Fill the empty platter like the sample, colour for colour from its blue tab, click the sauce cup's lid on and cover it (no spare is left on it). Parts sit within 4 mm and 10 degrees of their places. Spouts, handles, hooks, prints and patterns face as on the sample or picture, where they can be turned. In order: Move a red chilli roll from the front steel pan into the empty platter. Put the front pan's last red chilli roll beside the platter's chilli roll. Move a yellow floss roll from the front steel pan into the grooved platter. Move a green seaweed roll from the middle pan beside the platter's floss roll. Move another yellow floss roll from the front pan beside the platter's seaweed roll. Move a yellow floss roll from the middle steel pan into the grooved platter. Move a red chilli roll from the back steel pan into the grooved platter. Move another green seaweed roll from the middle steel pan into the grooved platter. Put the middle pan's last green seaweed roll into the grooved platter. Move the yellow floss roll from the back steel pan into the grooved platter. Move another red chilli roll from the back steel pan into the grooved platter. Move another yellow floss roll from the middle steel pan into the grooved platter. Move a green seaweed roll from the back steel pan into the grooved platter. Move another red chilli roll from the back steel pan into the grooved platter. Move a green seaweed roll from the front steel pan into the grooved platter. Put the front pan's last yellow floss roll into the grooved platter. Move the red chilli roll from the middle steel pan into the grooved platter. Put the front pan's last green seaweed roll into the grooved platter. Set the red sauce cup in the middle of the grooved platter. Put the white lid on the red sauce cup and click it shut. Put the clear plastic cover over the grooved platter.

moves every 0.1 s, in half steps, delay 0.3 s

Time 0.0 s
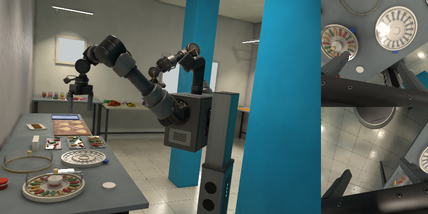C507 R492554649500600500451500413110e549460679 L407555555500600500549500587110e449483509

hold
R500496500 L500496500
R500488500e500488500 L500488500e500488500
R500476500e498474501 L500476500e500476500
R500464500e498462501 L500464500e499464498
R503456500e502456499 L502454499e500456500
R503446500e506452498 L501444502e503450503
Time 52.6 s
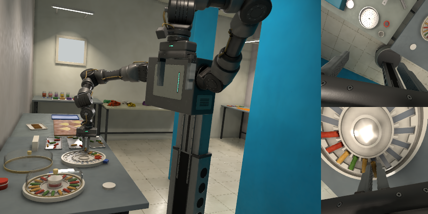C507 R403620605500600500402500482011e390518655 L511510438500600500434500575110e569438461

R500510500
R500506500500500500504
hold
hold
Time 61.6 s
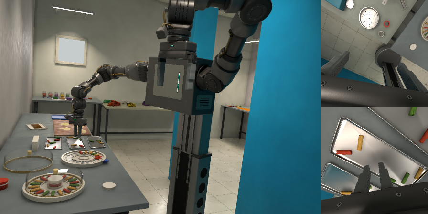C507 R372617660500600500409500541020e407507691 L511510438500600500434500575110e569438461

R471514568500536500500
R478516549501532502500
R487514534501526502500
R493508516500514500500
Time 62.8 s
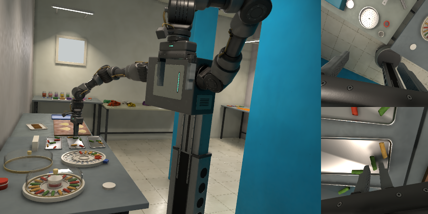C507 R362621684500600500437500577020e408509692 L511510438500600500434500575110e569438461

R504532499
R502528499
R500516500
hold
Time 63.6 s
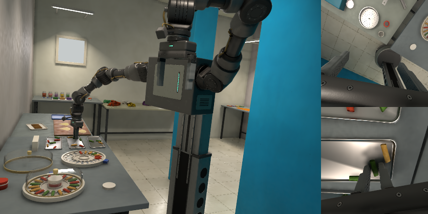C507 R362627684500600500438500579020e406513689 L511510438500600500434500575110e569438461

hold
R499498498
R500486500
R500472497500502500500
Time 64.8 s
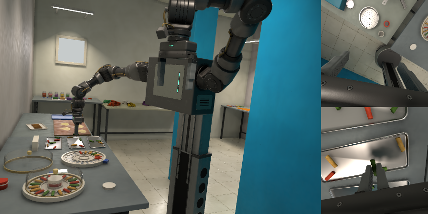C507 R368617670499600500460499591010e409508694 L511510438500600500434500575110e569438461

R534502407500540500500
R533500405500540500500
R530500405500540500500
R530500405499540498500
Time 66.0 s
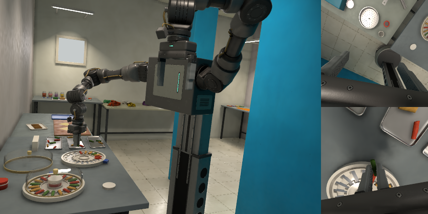C507 R387617612500600500540500592010e392516664 L511510438500600500434500575110e569438461

R507506484500516500500
hold
R500500500499502498500
R500500500
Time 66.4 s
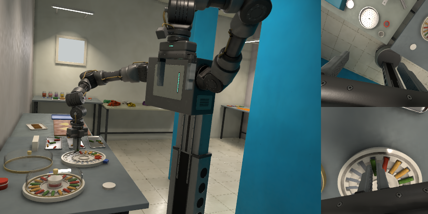C507 R392620599500600500563500578010e390520652 L511510438500600500434500575110e568438461

R500500500500500500500
hold
R500508500
R498518501
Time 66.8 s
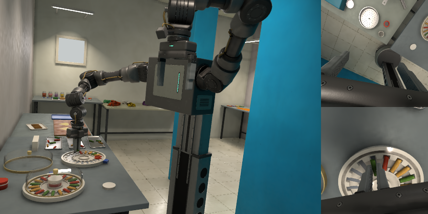C507 R392620599500600500564500577010e390521652 L511510438500600500434500575110e568438461

R498522501
R500520500
R500514500
R500506500500500500504
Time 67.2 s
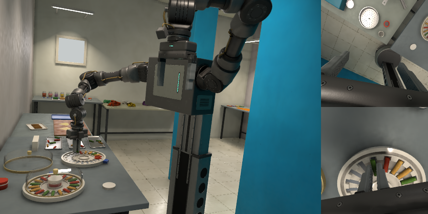C507 R391622599500600500564500577010e390522651 L511510438500600500434500575110e568439461

hold
hold
hold
hold
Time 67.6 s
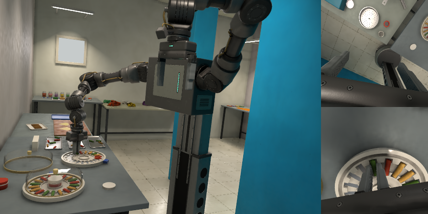C507 R391625599500600500564500577014e390523651 L511510438500600500434500575110e569439461

R500488500
R500474503
R495462522500504500500
R490462547500508500500
R484474575500512500500
R482488591500514500506
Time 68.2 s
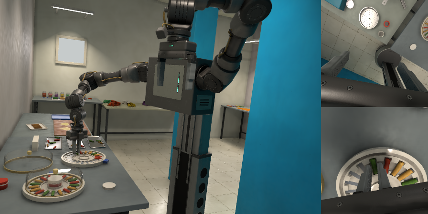C507 R391623599500600500564500577014e390522652 L511510438500600500434500575110e568439461

R478496599500516500500
R476500600500514500500e531474578
R478500602500514500500
R478500599500514500500
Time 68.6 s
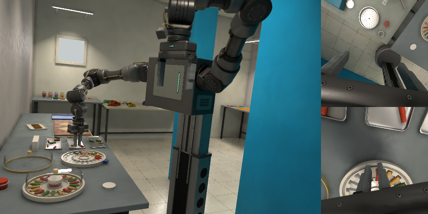C507 R388617613500600500570500572014e393517665 L511510438500600500434500575110e568439461

R479500600500516500500
R478500599500516500500
R478500599500514500500
R476500600500514500500
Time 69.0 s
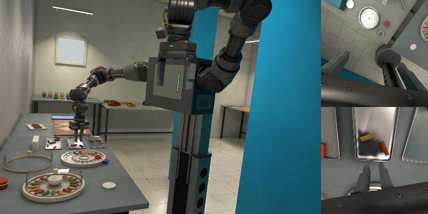C507 R383617634500600500577500564020e400512681 L511510438500600500434500575110e569438461

R478500599500514500500
R479504598501516502500
R482510588501516502500
R483516574500514500500
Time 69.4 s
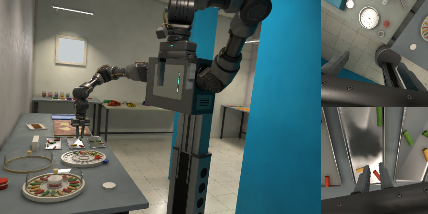C507 R378617655500600500584500555020e408508692 L511510438500600500434500575110e569438461

R488516554500512500500
R491512536500510500500
R496506517
R498502504
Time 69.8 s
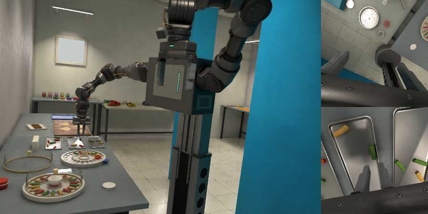C507 R374619674500600500589500545020e412506697 L511510438500600500434500575110e569438461

hold
hold
R499514496
R495526494500498500500
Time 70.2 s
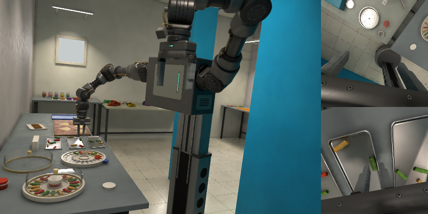C507 R373621679500600500591500541020e412507697 L511510438500600500434500575110e569438461

R496528495
R497518500
R497510497
R495502497
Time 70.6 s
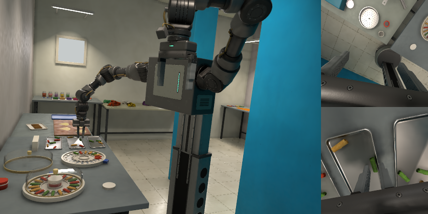C507 R372624678500600500591500542020e411508696 L511510438500600500434500575110e569438461

R492500496
R491498495
R491500495
R492500496
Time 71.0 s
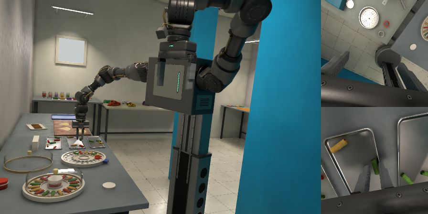C507 R372626677500600500591500542020e409510694 L511510438500600500434500575110e569438461

R492500496
R493500498
R496504498
R499508498
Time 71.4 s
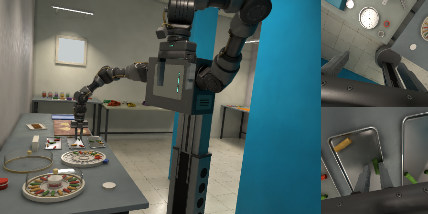C507 R370626676500600500591500542020e409511693 L511510438500600500434500575110e569438461

R500508500
hold
hold
R502498499500498500490
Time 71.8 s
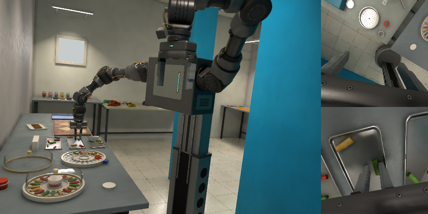C507 R369627676500600500591500542020e408511692 L511510438500600500434500575110e569438461

hold
hold
hold
R500498500
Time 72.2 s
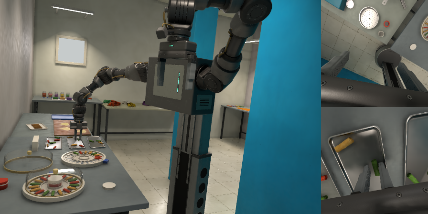C507 R369628676500600500590500543020e408512691 L511510438500600500434500575110e569438461

R500486500
R500472497
R504458483500494500500
R509452464500486500500
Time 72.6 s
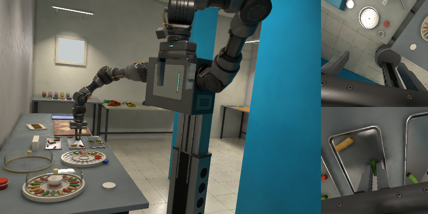C507 R369627676500600500590500543011e408512692 L511510438500600500434500575110e569438461

R516464432500480500500
R522480407500476500500
R523494393500474500500
R524498391500474500500e470512460
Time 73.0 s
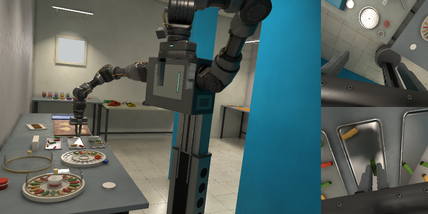C507 R370618671500600500587500549011e410508694 L511510438500600500434500575110e569438461

R526500393500474500500e462512448
R526500393500474500500
R526500393500474500500
R524500391499474498500
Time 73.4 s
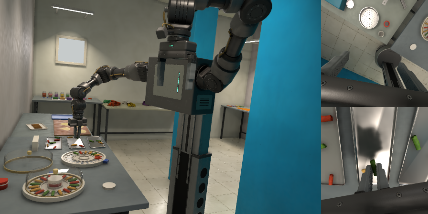C507 R375617649499600500577500564011e405510689 L511510438500600500434500575110e569438461

R523500393499476498500
R524500391500474500500
R526502393500474500500e467516413
R525504396500476500500e470512411
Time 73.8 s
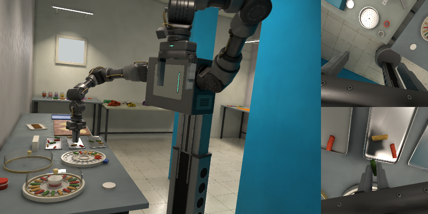C507 R380617626500600500564500577011e398513676 L511510438500600500434500575110e569438461

R522508407500476500500
R517512423500476500500
R512514446500476500500
R509512464500482500500
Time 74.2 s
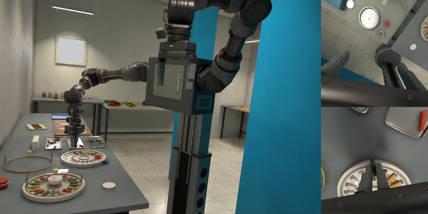C507 R386618604499600500548500588011e391517659 L511511438500600500434500575110e569438461

R504506483499490498500
hold
R500500500
hold
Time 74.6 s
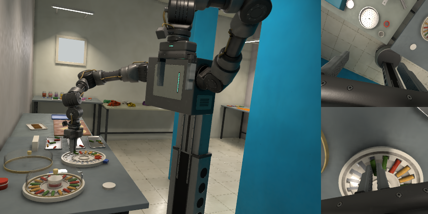C507 R388620593500600500535500594011e389520646 L511510438500600500434500575110e568438461

hold
R500508500501498502500
R498518501
R501522502
R501520502
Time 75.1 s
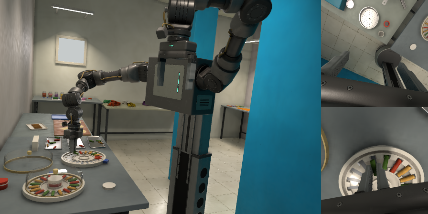C507 R388620593500600500534500594011e389520646 L511510438500600500434500575110e569438461

R500514500
R500506500500500500504
R500502500
hold
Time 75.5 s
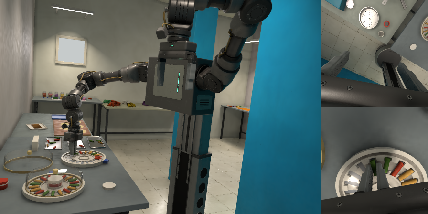C507 R388624593500600500533500594011e389522645 L511510438500600500434500575110e569438461

hold
R500498500
R500486500
R498470501
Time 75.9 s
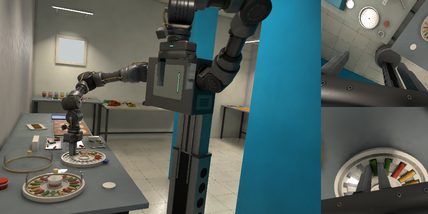C507 R388625593500600500533500594015e389523644 L511510438500600500434500575110e569438461

R494452505498508501500
R482440512500516500500
R459444529500524500500
R439460545500528500506
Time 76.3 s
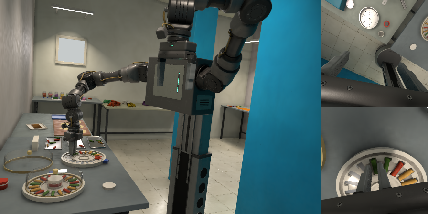C507 R388622593499600500533500594015e389521645 L511510438500600500434500575110e569438461

R425480557499530498500
R421494558499528498500e506484532
R419498559500528500500
R419498556501528502500
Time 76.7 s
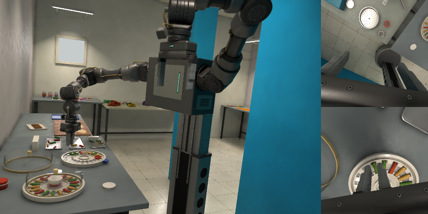C507 R380611599499600500548500588015e389515652 L511511438500600500434500575110e569438461

R421500558501528502500
R421502558500528500500
R422510557500528500500
R424522553501528502500
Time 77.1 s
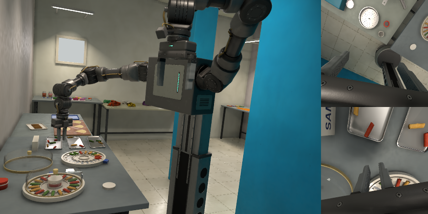C507 R363611611500600500565500576021e390513658 L511510438500600500434500575110e569438461

R436534545501528502500
R450540536501528502500
R464536525501526502500
R477528516501520502500
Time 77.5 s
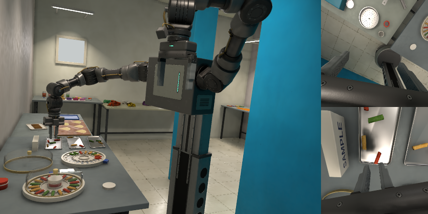C507 R347613623500600500579500561021e390515655 L511510438500600500434500575110e569438461

R489516509500512500500
hold
hold
hold
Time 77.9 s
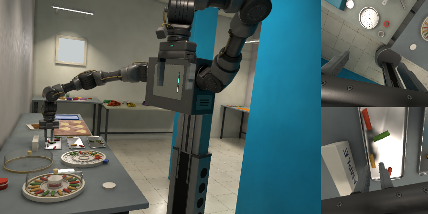C507 R338620629500600500589500546021e389521647 L511510438500600500434500575110e569438461

R497512497500500503500
R496524495
R497526497
R499520498
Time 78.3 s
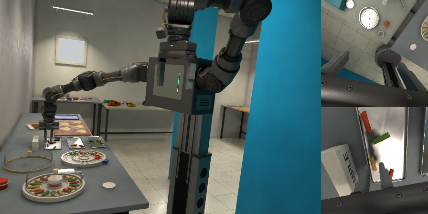C507 R338621629500600500590500544021e389522646 L511510438500600500434500575110e569438461

R504510502
R508504504
R509500505
R509498505
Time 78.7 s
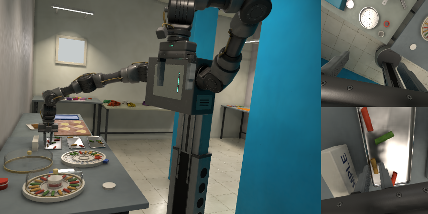C507 R337625629499600500590501544021e390525643 L511510438500600500434500575110e569438461

R508498504
R508500504
R505506503
R503510500
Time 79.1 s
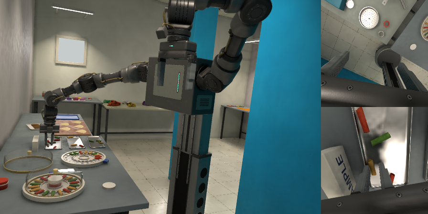C507 R339626630499600500590501544021e390525646 L511510438500600500434500575110e569438461

hold
R500502500
hold
R501500502500500500490
